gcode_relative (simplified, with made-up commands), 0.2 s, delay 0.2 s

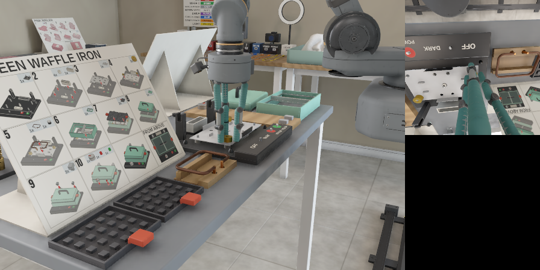R 448 152 49, 0 0 -100, -65 76 0, 29. Base. Camera 43 1014 355, 46 -83 -31, -88 -48 0

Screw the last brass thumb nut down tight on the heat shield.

G91 G1 X-0.1 Y-0.2 Z3.5 A0.0 B0.0 C12.9 S29.3
